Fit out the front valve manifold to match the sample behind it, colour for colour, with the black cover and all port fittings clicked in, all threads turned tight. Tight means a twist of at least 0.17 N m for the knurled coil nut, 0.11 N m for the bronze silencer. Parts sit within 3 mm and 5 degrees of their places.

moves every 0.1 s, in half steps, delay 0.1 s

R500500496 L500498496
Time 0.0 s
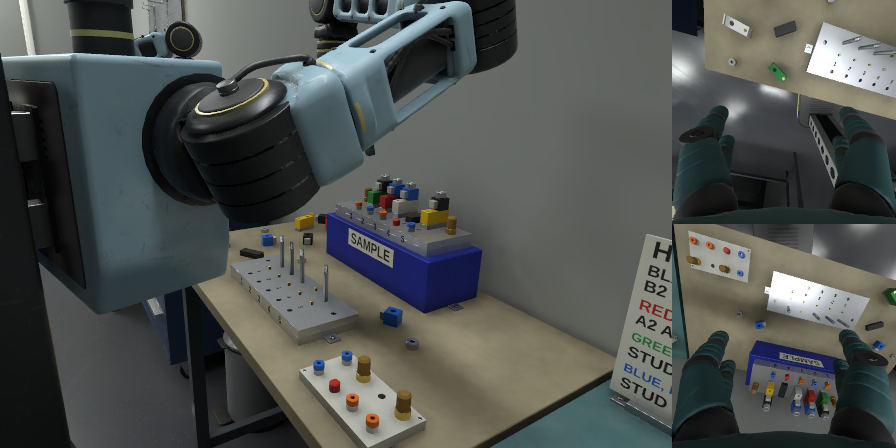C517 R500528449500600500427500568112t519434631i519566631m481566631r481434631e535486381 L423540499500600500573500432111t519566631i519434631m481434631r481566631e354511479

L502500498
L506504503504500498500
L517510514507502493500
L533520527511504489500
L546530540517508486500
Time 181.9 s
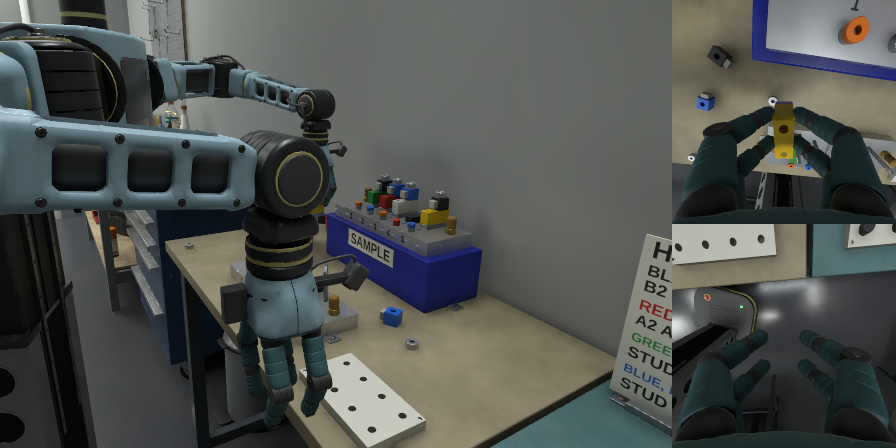C517 R489576348500600500547500412032t519476631i519524631m481524631r481476631e425509308 L490571509500600501563501422016t519516630i519483630m481484630r481516630e429502554

L516500338498510500500e610490429
L516498338496510500500e605494419
L516500338496508500500
L514502338498508500500
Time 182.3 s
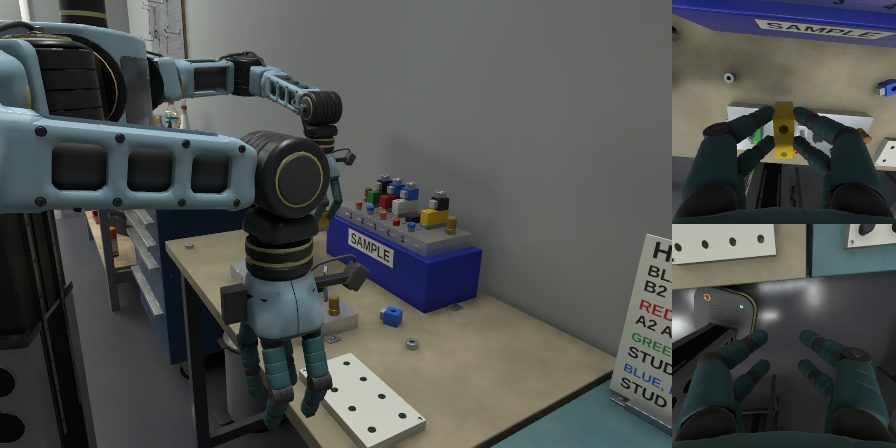C517 R489576347500600500547500412032t519476631i519524631m481524631r481476631e424509308 L493571482500600501558501419016t519516630i519483630m481484630r481516630e447501541

L515506344498508498500
L512512356498508498500
L509514383498508498500
L506512415
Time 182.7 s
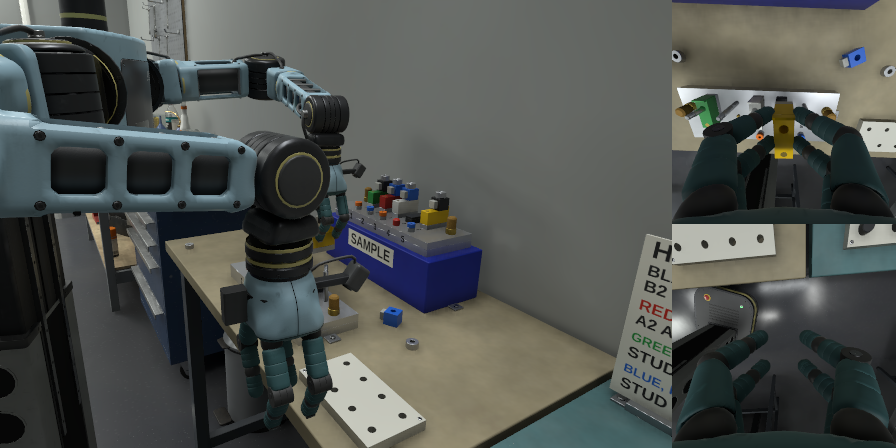C517 R489576347500600500547500412032t519476631i519524631m481524631r481476631e424510308 L496572458499600501554501416016t519516630i519483630m481484630r481516630e461502524

L503508449
hold
hold
L498500498
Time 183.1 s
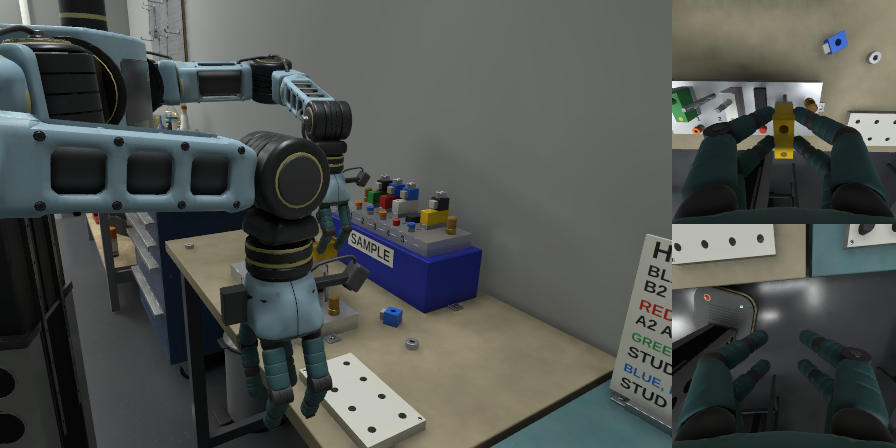C517 R489576347500600500547500412032t519476631i519524631m481524631r481476631e424510308 L497574451500600501554501416016t519516630i519483630m481484630r481516630e463503518

hold
hold
L498502500498502500500
L498506500
L498508502500502500500
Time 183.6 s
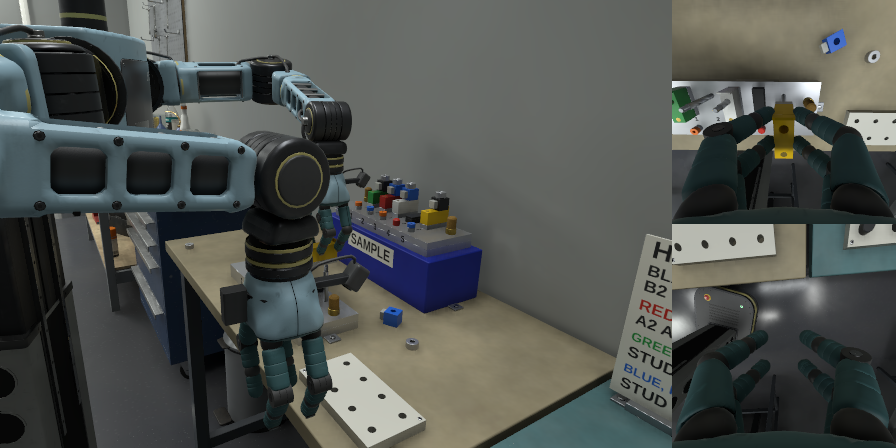C517 R489576347500600500547500412032t519476631i519524631m481524631r481476631e424510308 L497574451500600500553500415016t519516630i519483630m481484630r481516630e463504518

L498510502
L498514500
L498518500
L496526502
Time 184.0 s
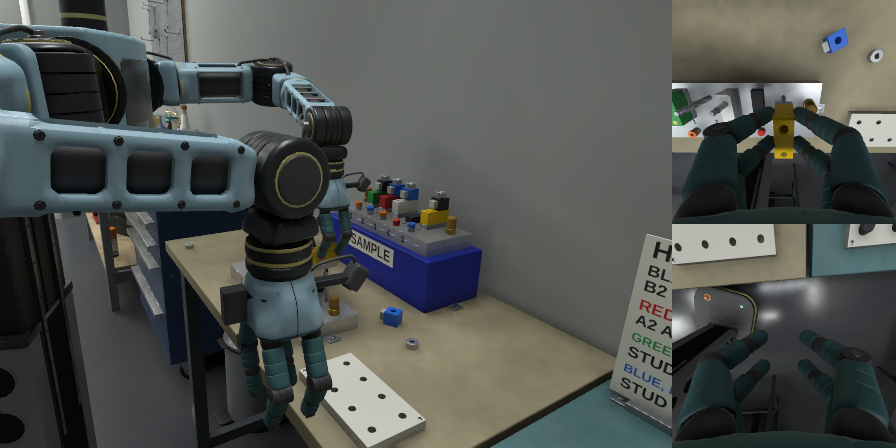C517 R489576347500600500547500412032t519476631i519524631m481524631r481476631e424510308 L497577451500600500552500415016t519516630i519483630m481484630r481516630e464505518

L496534502500500500500
L498544502
L498554500
L498556500
